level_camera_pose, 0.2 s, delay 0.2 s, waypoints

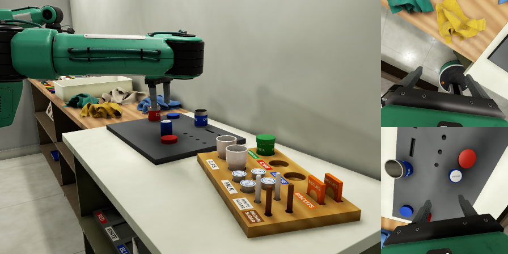R -114 250 1192, 1 100 1, -50 1 -87, 70. L -565 137 1443, 0 100 0, 79 0 -62, 110. Base. Camera 378, -1 28 96, 100 2 0
R472562548501600501450501413070 L359534611500600500579500438110 B500500500

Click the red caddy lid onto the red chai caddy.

R478567523501600501454501411070
